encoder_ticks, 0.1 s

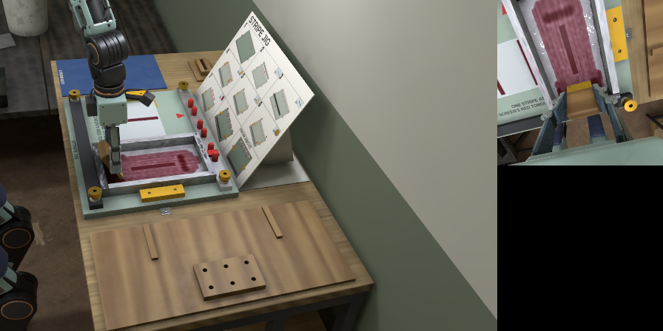R joints -21 37 -46 129 51 34 115, 382 -121 66, 2 0 -100, 0 -100 0, 59. Torso joints 392. Base. Camera 251 -1200 943, 31 71 -63, 94 -31 12
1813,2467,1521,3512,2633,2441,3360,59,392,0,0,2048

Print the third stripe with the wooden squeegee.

1821,2485,1531,3481,2637,2454,3365,50,392,0,0,2048
